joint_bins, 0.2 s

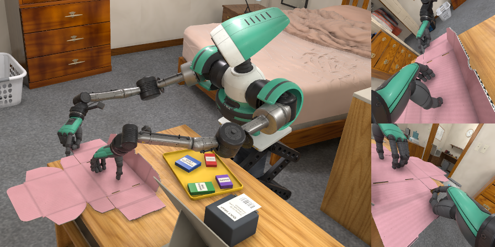R joints 73 33 -38 57 87 -57 -28, 732 -202 797, 8 38 -92, 83 49 27, 0, tips 33 78 94, 27 109 122, 5 40 64, -10 37 58, -22 37 54. L joints 96 12 -64 44 92 -72 -48, 696 27 837, 1 0 -100, -30 95 -1, 61, tips 15 -9 124, 21 -84 125, 4 -85 125, -12 -85 122, -28 -87 109. Torso joints 132. Base. Camera 1216 1119 1717, -53 -69 -49, -82 57 7

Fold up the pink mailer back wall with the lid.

129 127 130 128 130 127 129 0 127 129 127 128 128 128 128 128 128 128 128 128 128 128 128 128 128 128 128 128 128 128 122 128 128 128 128 128 128 128 128 128 128 128 128 128 128 128 128 128 128 128
